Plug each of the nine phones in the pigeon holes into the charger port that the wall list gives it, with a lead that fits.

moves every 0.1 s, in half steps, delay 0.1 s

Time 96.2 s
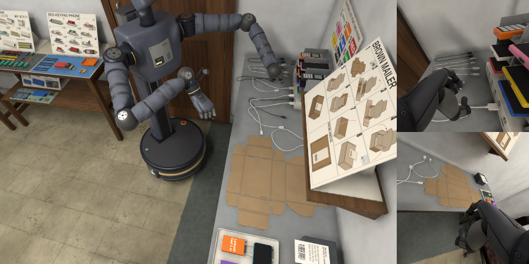C551 R496709444500600500569500427012t517528606i517566608m506544574r490540566l478539560e414680417 L609739544546588511512506401013t517473606i517433608m506457574r490460566l479461559e556663574

hold
hold
L499500504500498500500
L492502527498490500500
L485506551494482501500
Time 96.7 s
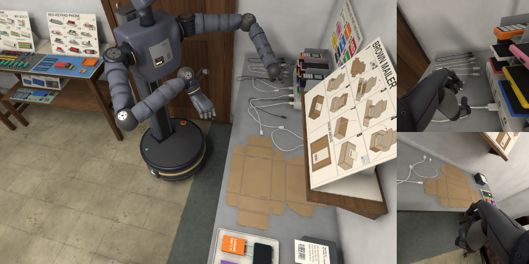C551 R496709444500600500569500427012t517528606i517566608m506544574r490540566l478539560e414680417 L609739544546588511513506401013t517473606i517433608m506457574r490460566l479461559e556663574

L480514571492474502500
L477524577492470502500
L482534562494476501500
L488536538496486501500
L493524516498494500500
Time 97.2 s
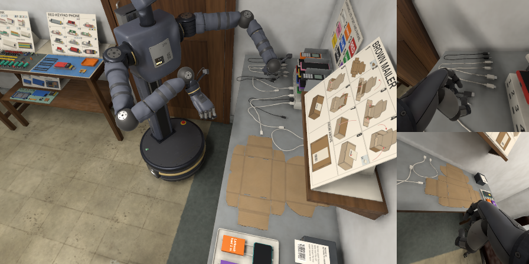C551 R496709444500600500569500427012t517528606i517566608m506544574r490540566l478539560e414680417 L604745561542590515534500406013t517473606i517433608m506457574r490460566l479461559e555665586

hold
L499500502
hold
L502504501
L515522503
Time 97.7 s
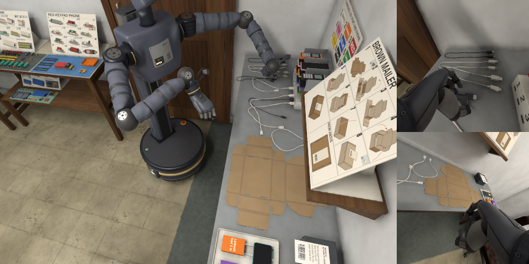C551 R496709444500600500569500427012t517528606i517566608m506544574r490540566l478539560e414680417 L603748563541590516536500407013t517473606i517433608m506457574r490460566l479461559e554666587

L524542505500502502500
L519548504
L511542502
L504524501
L500510500r500500501
